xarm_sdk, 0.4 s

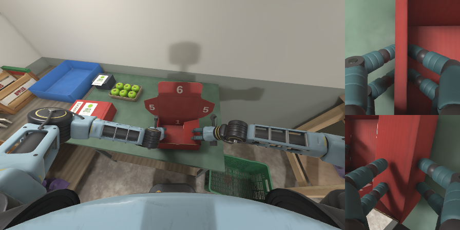R 386 -135 76, 32 47 -82, 12 -88 -46, 37, tips 19 -26 131, 19 27 131, -19 27 131, -19 -28 131. L 433 85 31, 56 2 -83, -5 -100 -6, 3, tips 19 11 127, 19 -9 128, -19 -8 127, -19 12 128. Base. Head 0 55. Camera 121 -2 640, 58 0 -82, 0 -100 0
right.set_servo_cartesian([385.6, -135.3, 75.7, -151.0, -19.6, -3.0])
right.set_gripper_position(281)
right.move_thumb(18.6, -26.0, 130.8)
right.move_index(18.6, 27.1, 130.9)
right.move_middle(-18.6, 27.0, 130.9)
right.move_ring(-18.6, -28.3, 130.6)
left.set_servo_cartesian([432.7, 84.9, 30.6, -176.2, -33.7, -5.1])
left.set_gripper_position(27)
left.move_thumb(18.7, 10.7, 127.2)
left.move_index(18.6, -9.0, 127.5)
left.move_middle(-18.6, -8.1, 127.0)
left.move_ring(-18.6, 11.5, 127.5)
base.move(0.0, 0.0, 0.0)
head.move(-0.1, 54.9)

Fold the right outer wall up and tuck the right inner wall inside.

right.set_servo_cartesian([405.9, -133.5, 55.2, -176.1, -28.0, -3.3])
right.set_gripper_position(97)
right.move_thumb(18.6, -20.1, 129.7)
right.move_index(18.6, 19.1, 128.9)
right.move_middle(-18.6, 19.1, 129.0)
right.move_ring(-18.6, -19.7, 128.8)
left.set_servo_cartesian([435.2, 85.6, 24.5, -175.9, -34.6, -5.2])
left.set_gripper_position(0)
left.move_thumb(18.7, -1.8, 121.1)
left.move_index(18.6, 12.9, 115.0)
left.move_middle(-18.6, 11.9, 115.4)
left.move_ring(-18.6, -10.5, 115.8)
